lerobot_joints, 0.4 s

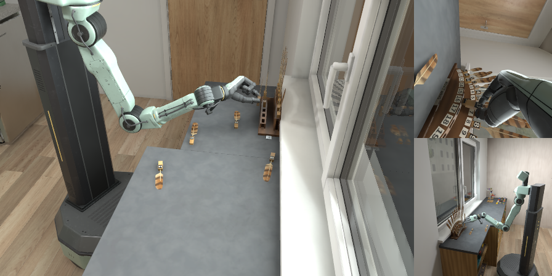R joints -25 14 107 54 -53 -103, 606 412 888, 77 49 -40, -36 86 36, 2, tips 20 41 148, 22 70 150, 9 54 76, -13 52 67. Torso joints 484. Base. Camera 1212 -868 1643, -46 68 -57, 83 56 1
{"j1.pos": -25.3, "j2.pos": 13.6, "j3.pos": 106.8, "j4.pos": 54.3, "j5.pos": -53.3, "j6.pos": -102.6, "grip.pos": 2, "thumb_x.pos": 19.5, "thumb_y.pos": 40.6, "thumb_z.pos": 148.1, "index_x.pos": 21.7, "index_y.pos": 70.4, "index_z.pos": 149.8, "middle_x.pos": 8.6, "middle_y.pos": 53.7, "middle_z.pos": 76.2, "ring_x.pos": -13.4, "ring_y.pos": 52.0, "ring_z.pos": 67.4, "t1.pos": 484.1, "forward.pos": 0.0, "left.pos": 0.0, "turn_left.pos": 0.0}

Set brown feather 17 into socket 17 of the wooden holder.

{"j1.pos": -24.4, "j2.pos": 16.2, "j3.pos": 101.4, "j4.pos": 55.8, "j5.pos": -52.7, "j6.pos": -107.2, "grip.pos": 0, "thumb_x.pos": 20.7, "thumb_y.pos": 52.0, "thumb_z.pos": 144.7, "index_x.pos": 23.5, "index_y.pos": 58.6, "index_z.pos": 145.8, "middle_x.pos": 8.5, "middle_y.pos": 53.4, "middle_z.pos": 76.4, "ring_x.pos": -13.4, "ring_y.pos": 52.1, "ring_z.pos": 67.4, "t1.pos": 484.1, "forward.pos": 0.0, "left.pos": 0.0, "turn_left.pos": 0.0}
